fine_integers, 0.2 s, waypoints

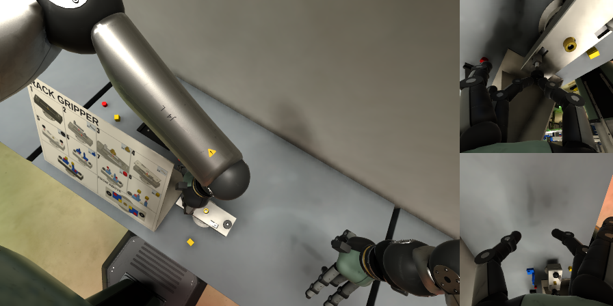R 405 -415 1006, -1 0 -100, -100 1 1, 52, tips 0 -35 145, 23 103 129, 0 34 147, -23 103 129. L 348 -18 945, -16 30 -94, -86 -51 -2, 7, tips 0 12 143, 23 -78 145, 0 -12 146, -23 -78 145. Base. Camera 274 -121 1582, 37 10 -93, 51 -85 11
40458,-41469,100610,22087,-22247,-13,5190,0,-3549,14506,2303,10276,12908,0,3411,14664,-2303,10275,12910,34752,-1754,94482,-25496,14407,4308,666,0,1199,14347,2303,-7817,14475,0,-1237,14620,-2303,-7811,14475,0,0,0

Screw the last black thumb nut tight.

40404,-41493,100593,22087,-22248,-9,5173,0,-3551,14537,2303,10271,12919,0,3394,14668,-2303,10270,12920,34708,-1805,94417,-24854,15409,4145,0,0,-895,13253,2303,-7770,14496,0,2218,12464,-2303,-7834,14460,-2,-13,2
